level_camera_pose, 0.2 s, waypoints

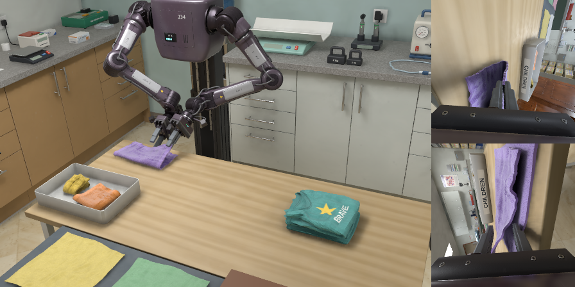R -314 945 1778, -37 34 -87, 13 94 31, 35. L -238 916 1707, -52 54 -66, -34 -84 -42, 3. Base. Camera 985, -2 47 88, 100 5 0
R422736694463534413513594531035 L440729677448554434466416458003 B500500500

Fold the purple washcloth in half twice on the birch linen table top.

R419736690461532414513595529035 L440729677448554434466416457003 B499500500
